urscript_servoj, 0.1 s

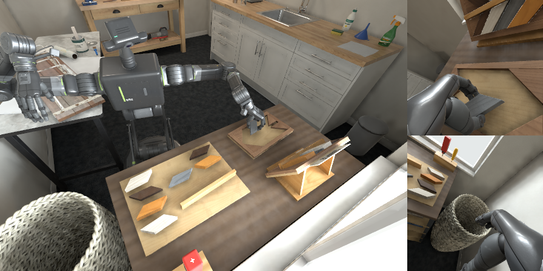R joints 145 76 -72 126 -74 108 -126, 327 -301 315, 0 0 -100, 100 0 0, 96, tips 15 -12 123, 21 106 124, 4 106 125, -13 107 122, -28 104 102. L joints 133 104 -116 114 49 -89 77, 372 595 48, 0 0 -100, -39 -92 0, 33, tips 15 -23 124, 23 -71 125, 6 -71 125, -10 -42 56, -22 -42 51. Torso joints 158. Base. Camera 1029 107 794, -65 20 -73, 26 96 3
servoj([2.5339, 1.3178, -1.2586, 2.2064, -1.2842, 1.8918, -2.2021]) # right
rq_move(0) # right
set_thumb([0.015, -0.012, 0.123]) # right
set_index([0.021, 0.106, 0.124]) # right
set_middle([0.004, 0.106, 0.125]) # right
set_ring([-0.013, 0.107, 0.122]) # right
set_little([-0.028, 0.104, 0.102]) # right
servoj([2.3247, 1.8146, -2.0234, 1.9954, 0.8547, -1.5583, 1.3404]) # left
rq_move(167) # left
set_thumb([0.015, -0.023, 0.124]) # left
set_index([0.023, -0.071, 0.125]) # left
set_middle([0.006, -0.071, 0.125]) # left
set_ring([-0.010, -0.042, 0.056]) # left
set_little([-0.022, -0.042, 0.051]) # left
set_torso([0.158])
set_base([0.000, 0.000, 0.0000])

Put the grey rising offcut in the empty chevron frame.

servoj([2.3107, 1.7972, -2.0387, 1.9912, 0.8419, -1.5624, 1.3638]) # left
rq_move(206) # left
set_thumb([0.016, -0.038, 0.121]) # left
set_index([0.022, -0.063, 0.123]) # left
set_middle([0.006, -0.064, 0.123]) # left
set_ring([-0.011, -0.041, 0.057]) # left
set_little([-0.021, -0.041, 0.052]) # left
set_base([0.000, 0.000, 0.0002])
